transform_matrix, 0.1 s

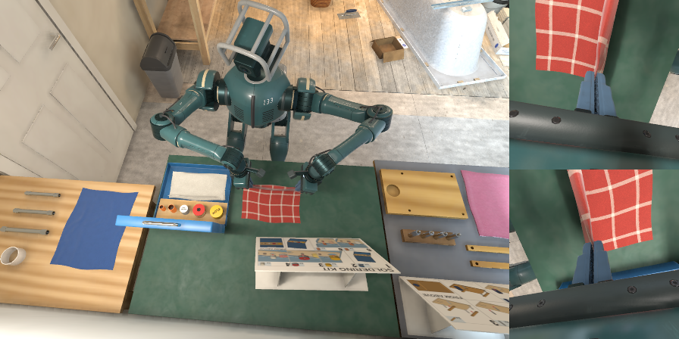R 444 26 948, -1 25 -97, 100 3 0, 2. L 435 222 948, 2 -26 -96, -100 -3 -1, 2. Base. Camera 848 110 1899, -44 -7 -89, -13 99 -1
right matrix: -0.034 0.999 -0.007 0.444 0.967 0.035 0.254 0.026 0.254 0.002 -0.967 0.948; gripper: 0.002
left matrix: 0.026 -0.999 0.020 0.435 -0.964 -0.031 -0.262 0.222 0.263 -0.012 -0.965 0.948; gripper: 0.002
base: 0.000 0.000 0.000

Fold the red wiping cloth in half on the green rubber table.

right matrix: -0.034 0.999 -0.007 0.468 0.967 0.035 0.254 0.027 0.254 0.002 -0.967 0.929; gripper: 0.000
left matrix: 0.026 -0.999 0.019 0.458 -0.965 -0.031 -0.262 0.222 0.263 -0.012 -0.965 0.929; gripper: 0.000
